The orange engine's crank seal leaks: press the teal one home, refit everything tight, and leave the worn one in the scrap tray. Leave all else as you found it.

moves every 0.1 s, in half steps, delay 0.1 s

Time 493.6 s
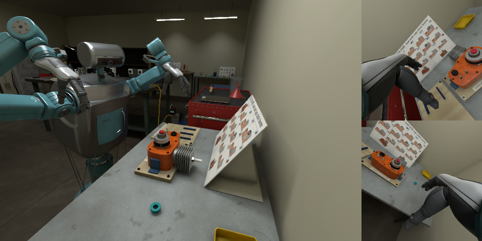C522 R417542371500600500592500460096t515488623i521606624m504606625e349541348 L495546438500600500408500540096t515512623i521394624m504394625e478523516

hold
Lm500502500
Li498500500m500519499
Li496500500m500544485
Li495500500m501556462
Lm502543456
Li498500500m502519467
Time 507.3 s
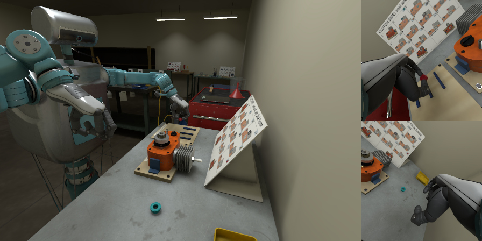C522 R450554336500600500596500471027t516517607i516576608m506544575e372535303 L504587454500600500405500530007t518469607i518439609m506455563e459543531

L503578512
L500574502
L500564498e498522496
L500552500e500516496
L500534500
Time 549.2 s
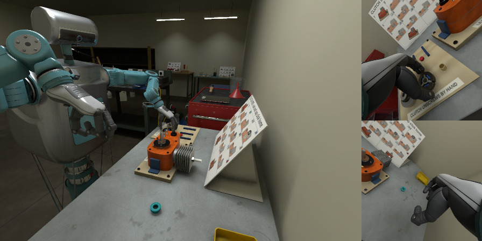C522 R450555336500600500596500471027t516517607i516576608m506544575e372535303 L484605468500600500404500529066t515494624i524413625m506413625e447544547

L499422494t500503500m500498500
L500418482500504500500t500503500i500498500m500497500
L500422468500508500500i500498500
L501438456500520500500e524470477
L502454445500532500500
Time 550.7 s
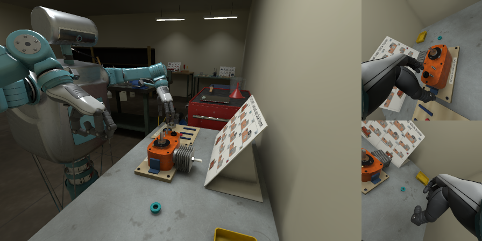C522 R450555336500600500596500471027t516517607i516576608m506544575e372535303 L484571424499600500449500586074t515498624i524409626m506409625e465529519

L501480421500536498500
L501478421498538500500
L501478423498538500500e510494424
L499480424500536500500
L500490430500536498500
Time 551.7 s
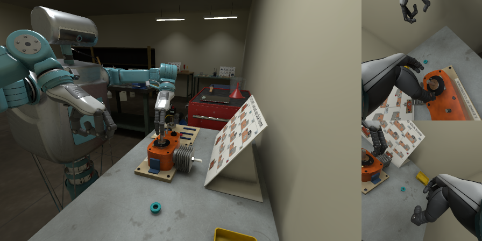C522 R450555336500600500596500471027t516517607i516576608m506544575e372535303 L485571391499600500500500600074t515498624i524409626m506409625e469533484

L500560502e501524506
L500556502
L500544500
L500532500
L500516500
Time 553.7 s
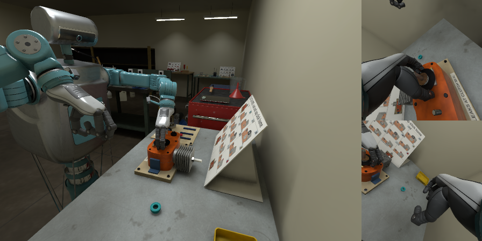C522 R450555336500600500596500471027t516517607i516576608m506544575e372535303 L485586391499600500500500600065t515493624i524413626m506414626e469541485

L500488500i500501500
L500488500
L500486498
L500482498
L500476500t500499500
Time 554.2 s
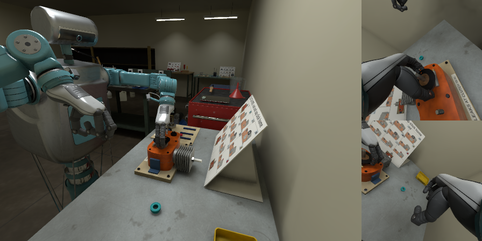C522 R450555336500600500596500471027t516517607i516576608m506544575e372535303 L485583391500600500500500600064t515493624i524414625m506414626e469539485

L500474502
L500478502
L500488500
hold
hold
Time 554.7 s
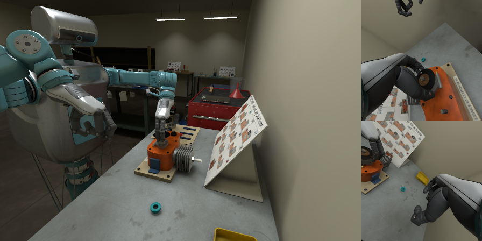C522 R450555336500600500596500471027t516517607i516576608m506544575e372535303 L485577391500600499500501600064t515493624i524414625m506414626e470537485

hold
L500484500
L500466500
L500456500
L500456500
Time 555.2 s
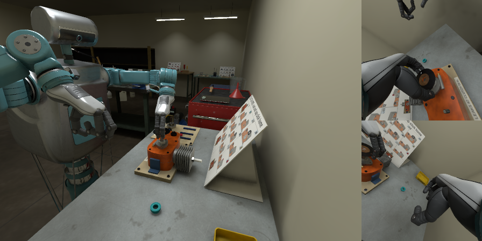C522 R450555336500600500596500471027t516517607i516576608m506544575e372535303 L485573391500600499500501600064t515493624i524414625m506414626e469535484

L499458508e500470504
L500462518500496500500
L500476536500484500500
L498494555500470500500
L498510569500464500500
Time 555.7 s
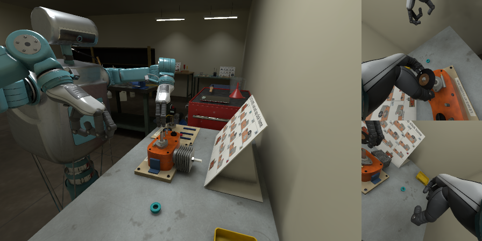C522 R450555336500600500596500471027t516517607i516576608m506544575e372536303 L485564397500600500492500600064t515493624i524414625m506414626e470529488

L498514575500464500500
L499518577502464502500
L499518577500464502500
L499520577500464500500
L499520579502464500500e479496567
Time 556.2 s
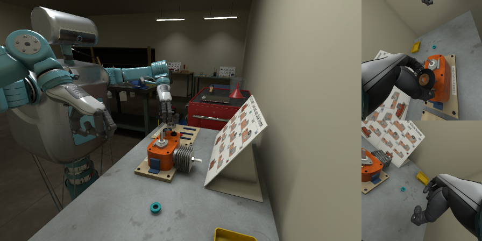C522 R450555336500600500596500471027t516517607i516576608m506544575e372536303 L484568417500600499459501591064t515493624i524414625m506414626e468528509

L499520577502462502500e477496565
L499518577500462502500
L499518577500464500500
L499520577502464500500
L499520577502464500500
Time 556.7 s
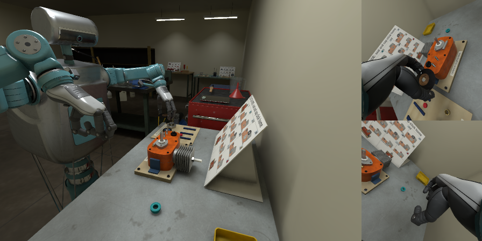C522 R450555336500600500596500471027t516517607i516576608m506544575e372536303 L484573438500600499431501572064t515493624i524414625m506414626e461529527

L499518577500464500500
L499518577500464502500
L499520577502464502500
L500524570502464500500t499499500e466504540
L499530564500466500500
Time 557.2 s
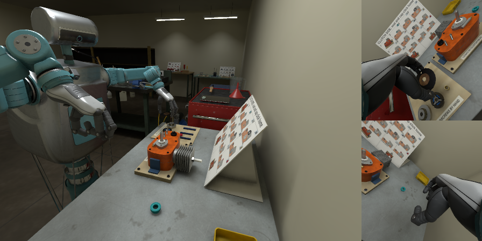C522 R450555336500600500596500471027t516517607i516576608m506544575e372536303 L484579458500600500411500545064t515493624i524414625m506414626e452533542

L498542551500474500500
L498552534502486500500t500499500
L500548516502494500500
L501536506
L500522500t501499500
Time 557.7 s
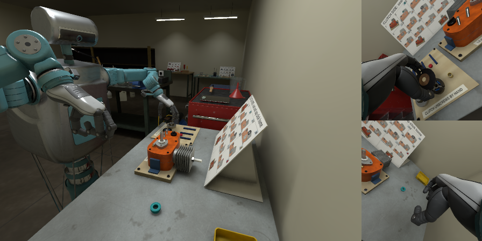C522 R450555336500600500596500471027t516517607i516576608m506544575e372535303 L483590468500600500404500529064t515493624i524414625m506414626e446537548

L500510500
hold
Lm500501500
L500500500
Lt500499500
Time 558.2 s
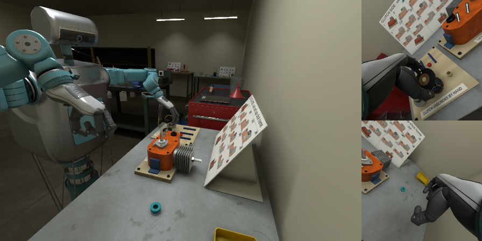C522 R450555336500600500596500471027t516517607i516576608m506544575e372535303 L484592468500600500404500529064t515493624i524414625m506415626e446538548

L500504500
L500516500
L500532500
L500540500
L502542500
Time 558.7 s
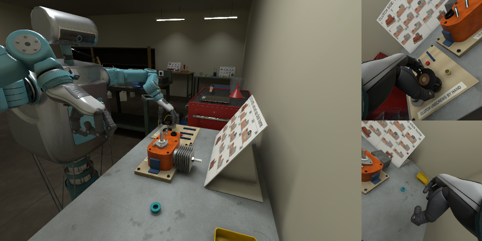C522 R450555336500600500596500471027t516517607i516576608m506544575e372535303 L484597468500600500404500529064t515493624i524414625m506415626e446539548

L502538500
L500532500
L500522500
L500516502
L500514500
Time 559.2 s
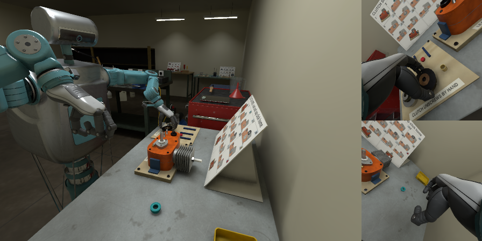C522 R450555336500600500596500471027t516517607i516576608m506544575e372535303 L484605468500600500404500529064t515493624i524414625m506415626e447543547

L500512500
L500508500
Lt500501500i500499500m500499500
Lt500502500i500498500m500498500
Lt500503500i500497500m500497500
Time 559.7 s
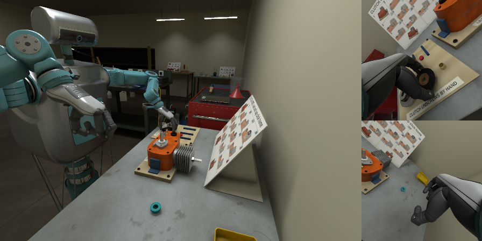C522 R450555336500600500596500471027t516517607i516576608m506544575e372535303 L484608468500600500404500529064t515493624i524413625m506414626e447544547

Lt500503500i500497500m500497500
Lt500503500i500497500m500495500
hold
Lt500502500
hold
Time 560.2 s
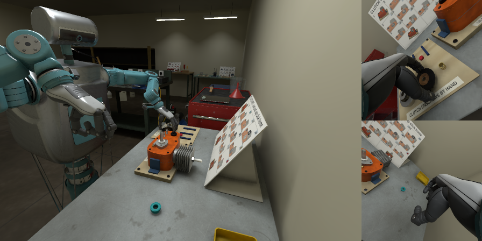C522 R450555336500600500596500471027t516517607i516576608m506544575e372535303 L484608468500600500404500529073t515497625i524409626m506409626e447544547

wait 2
L500480500e500484502
L500458500
L500436498
L499424494
L500420482500502500500
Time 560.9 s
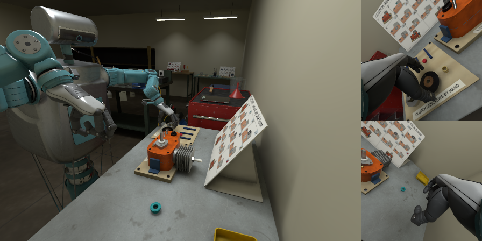C522 R450555336500600500596500471027t516517607i516576608m506544575e372535303 L484600468500600500404500529074t515497625i524409626m506408626e447540547

L500424468500508500500
L503436451500518502500m500501500
L503450437500530502500m500500499e534472460
L501464423500536500500t500496500i500502500m500502500
L500470413500536500500t500499500i500501500
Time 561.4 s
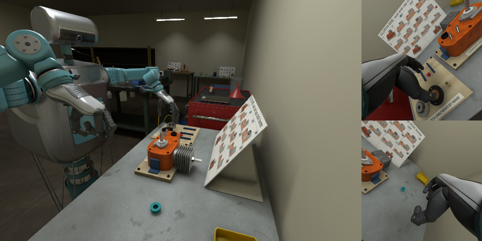C522 R450555336500600500596500471027t516517607i516576608m506544575e372535303 L484581458500600500409500542074t515498625i524409626m506409625e452533542

L502474409500536500500t500496500i500502500m500502500
L502474407498536500500t500501500
L502476409498536500500t500501500e533484436
L502474409498536498500t499500500
L502474409500536498500t500499500
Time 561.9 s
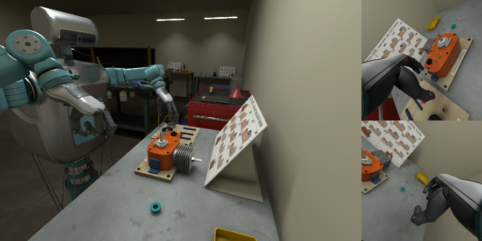C522 R450555336500600500596500471027t516517607i516576608m506544575e372535303 L484574434499600500428499569070t515496625i524411626m506411625e463529525

L502474407500536500500t500501500
L502476407498536500500t500496500i500502500m500502500
L502476409498536500500t500499500i500501500m500501500
L502476411498536500500t500496500i500501500m500502500
L502478411498534498500t500501500m500501500e506492413
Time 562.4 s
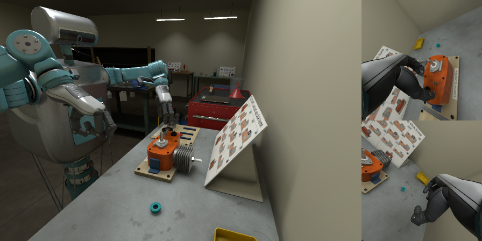C522 R450555336500600500596500471027t516517607i516576608m506544575e372535303 L485567410499600500455499589067t515494625i524412625m506412625e469527503

L501492421500532498500
L501508437500526498500t500501500
L500532462498516500500
L500550482
L502556496
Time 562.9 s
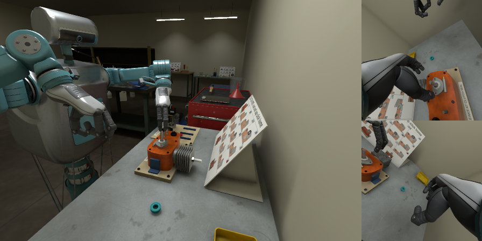C522 R450555336500600500596500471027t516517607i516576608m506544575e372536303 L485568391500600500479500598067t515494625i524412625m506413625e469529485

L500558500
L500558500
L500554500e500520502
L500542502
L500528500
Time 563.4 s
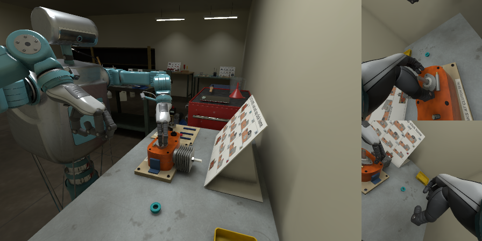C522 R450555336500600500596500471027t516517607i516576608m506544575e372535303 L485583390500600500480500598067t515494625i524412625m506413625e470537485

L500516500
hold
hold
Lt500498500i500502500m500503500
Lt500496500i500505500m500505500
Lt500496500
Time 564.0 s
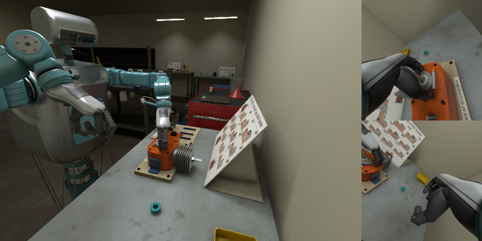C522 R450555336500600500596500471027t516517607i516576608m506544575e372535303 L485587390500600500480500598066t515494625i524413625m506413625e470538486

Lt500496500i500505500m500505500
Lt500496500i500505500m500505500
Lt500496500i500505500m500505500
Lt500496500i500499500m500505500
Lt500501500i500499500m500505500
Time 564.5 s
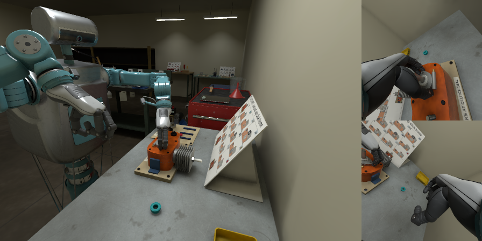C522 R450555336500600500596500471027t516517607i516576608m506544575e372535303 L485587390500600499480500598054t515488625i524419626m506421625e470538486

Lm500505500
Lt500498500i500502500m501500500
Lt500494499i499503499m500502499
Lt501489499i499505500m500503499
Lt500489499i499505500m500505499
Lt500489499i500507500m500506499
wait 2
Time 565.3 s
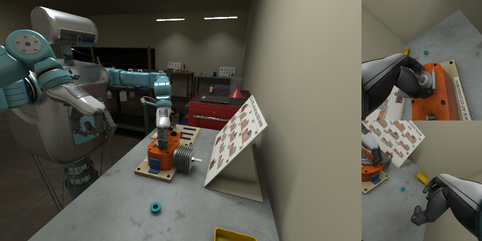C522 R450555336500600500596500471027t516517607i516576608m506544575e372535303 L485587390500600500480500598050t515486624i524419626m506424625e470538486

L500498500
L500496498
L500488498
L500482500
L500480500
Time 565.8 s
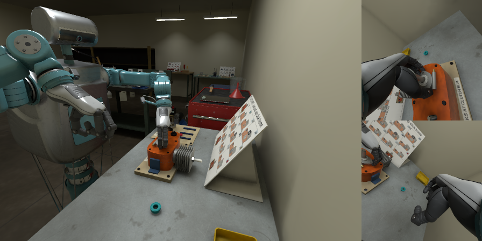C522 R450555336500600500596500471027t516517607i516576608m506544575e372535303 L485585390500600500479500598050t515486624i525419626m506425625e470538485

L500480500
L500476500
L500470500
L500460500
R502500502 L500450502
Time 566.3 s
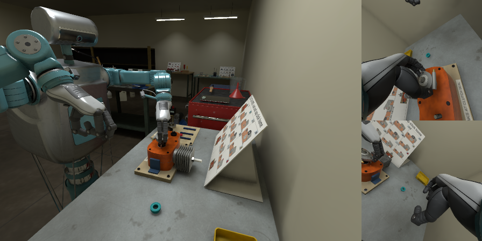C522 R450555336500600500596500471027t516517607i516576608m506544575e372535303 L485578390500600499480501598050t515486624i525419626m506425625e470535485

R510502513502500500500 L498446504
R517504528504500500500 L499446506
R527506545506500499500 L500452516
R537508556506500497500 L501458530e499472526
R544510569508500497500 L500474556
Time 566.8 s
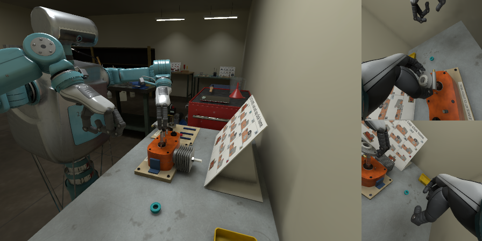C522 R454555343501600503596500471027t516517607i516576608m506544575e378536304 L485565393500600499480501598050t515486624i525419626m506425625e469529486

R549510577508500497500 L499486579
R552512583510500497500 L501496595
R552512585510500497500 L502500602t502489499
R552512583510502497500 L500500607
R552512583509500495500 L500500609e473504598
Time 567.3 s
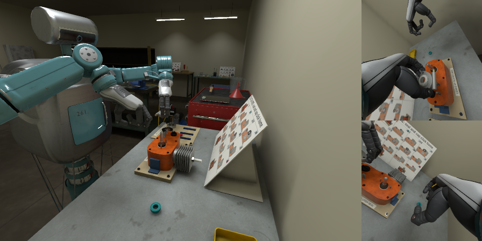C522 R468559365502599511596501471027t516517607i516576608m506544575e398538312 L485562416500600499479501598050t515486624i525419626m506425625e468528507

R552510583509500495500 L500500609
R549512581510500497500 L500500605
R547516575510500497500 L501500595
R542524566508500497500 L499500581
R529536547506500497500 L499500563
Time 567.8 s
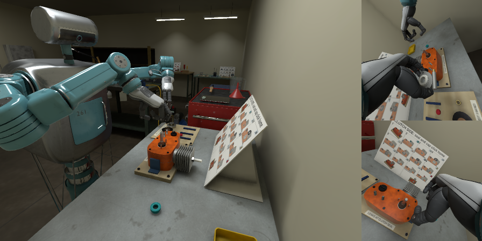C522 R481562386505598520596501471027t516517607i516576608m506544575e414540326 L485562443500600499479501598050t516487624i525419626m506425625e459531531

R517546526504500498500 L501500544
R507542511 L500500522
R500532502
R498518500
R500510500 L500500500
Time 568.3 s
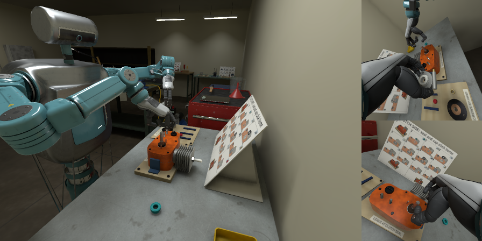C522 R485572391506597522596500471027t516517607i516576608m506544575e418545330 L485562451500600499480501598050t516487624i525419626m506425625e454532539

Lt500489499i498506499
hold
hold
R500518500
R500538500
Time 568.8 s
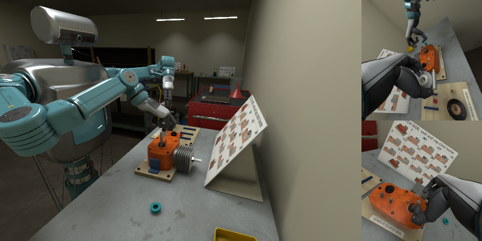C522 R485573392506597522596500471027t516517607i516576608m506544575e417546330 L485562451500600499480500598050t516487624i523419625m506425625e454532539

R500552498
R500554498
R500554500
R500552502
R500540500 Lt499489499i500506500
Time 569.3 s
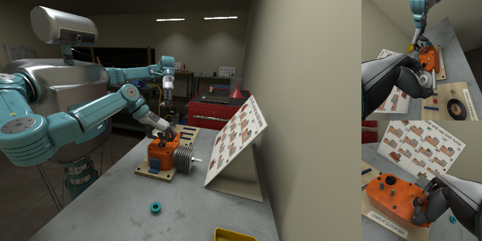C522 R485587391506597522596500471027t516517607i516576608m506544575e415552329 L485562451500600499480500598050t516487624i523419625m506425625e454532539

R500526500
R500512500
hold
Rt500503500i500497500
Rt501506500i501495500
hold
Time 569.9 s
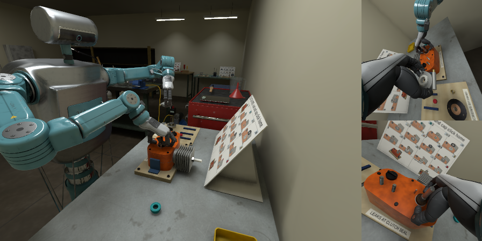C522 R485591391506597522596500471027t516518607i516576608m506544575e415555329 L485562451500600499480500598050t514487624i524420626m506425625e454532539

Ri501495500
Rt499497500i500495500
R500504500i500495500
Ri500498500
Rt500506499i501494498m500500498
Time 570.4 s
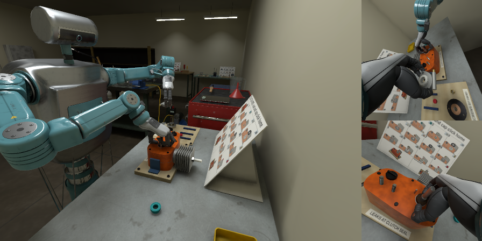C522 R485591391507597522596500470020t517521606i517568607m506544575e415555329 L485562451500600499480500598050t514487624i524420626m506425625e454532539

Rt500514496i502487494m500500497
Rt502521493i504482490m500500497
Rt501517495m500500497
Rt502520493i504480489m500500497
Ri502479489m500500497
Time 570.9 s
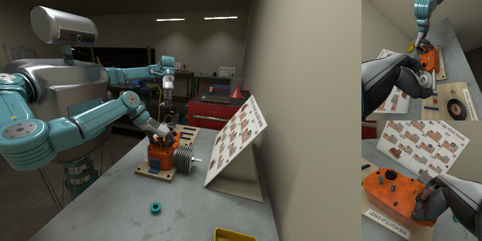C522 R485591391506597522595500470016t518525606i520567607m506544571e414555329 L485562451500600500480500598050t514487624i524420626m506425625e455532539

Rm500500497
Rm500500497
hold
R500502500m500500497
R500500500 Lt502489499
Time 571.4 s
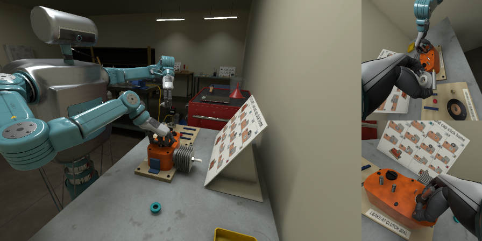C522 R485591391506597522596500471015t517525606i517567608m506544566e415555329 L485562451500600499480500598050t514487624i524420626m506425625e454532539

R502496500m500500497
R502492500
R502488500
R502486500t502520491m500501499
R500484500
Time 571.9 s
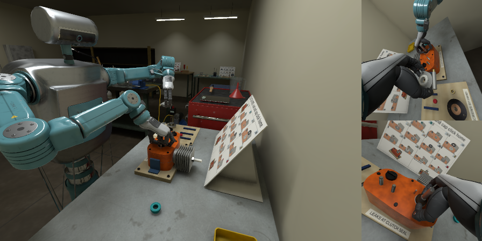C522 R485591391506597522596501471015t517525607i517566609m506544563e415555329 L485562451500600500480500598050t516487624i524419626m506425625e454532539

R500482500
R500482500500500498500
R500498500
R500500500t501516492i503483489
R500498500t501512494i503486492m500501499
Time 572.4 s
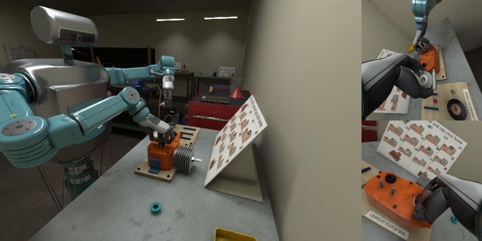C522 R485588391507597522596500471016t517525607i517566609m506545563e415554329 L485562451500600499480500598050t516487624i524419626m506425625e454532539

R500496500t501511495i503487493
R500496500t500508496i502490495
R500494502
R498492502m500499501
R498492500 Lt500489499
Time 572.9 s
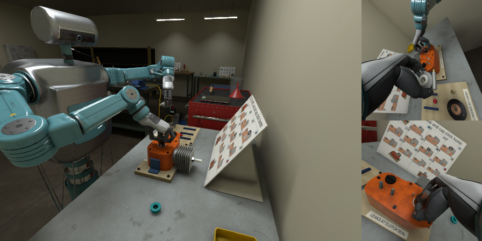C522 R485586391507597522596500471016t517525607i517567609m506546562e415553329 L485562451500600500480500598050t516487624i524419626m506425625e454532539

R498492500
R500494500
R500496500
hold
R500498500
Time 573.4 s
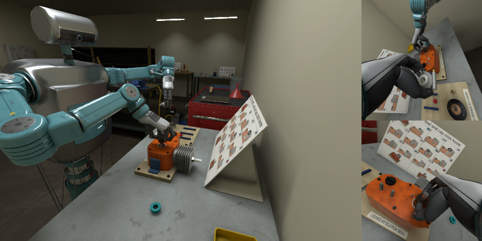C522 R485585391507597522596500471016t517525607i517567609m506545563e415552329 L485562451500600499480500598050t515487624i524420626m506425625e454532539

hold
hold
R498484500
R498466500t500505498i502492496
R500452500t499504497i501493496
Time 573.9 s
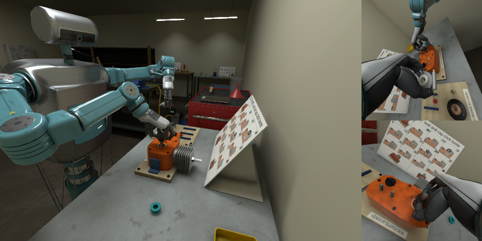C522 R485582391507597522596500471016t517525607i517567609m506545563e416551329 L485562451500600500480500598050t515487624i524419626m506425625e454532539

R502448500t499503498
R500446500i501494497
R500444500t499502498
R503448490500502500500
R507458477500506500500
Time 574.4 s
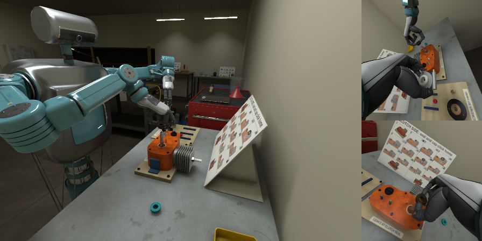C522 R485568391507597522596500471016t517525606i518567608m506545563e418544330 L485562451500600499480500598050t515487624i524419626m506425625e454532539

R515484452500516500500
R522510431500524500500t500501499
R527528414500528500500
R529534404500530500500i500495498
R529536400500532500500
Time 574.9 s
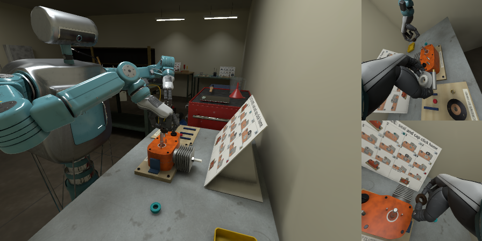C522 R490568375510597520589500453016t517524606i518567608m506545563e415542326 L485562451500600499480500598050t515487624i524420626m506425625e454532539

R529536400498532500500
R531536402498532500500
R531538402500532500500t499502499i501495498m500500501
R529538400500532498500t499503499i501494498
R529536400498532498500t499504498i501493497
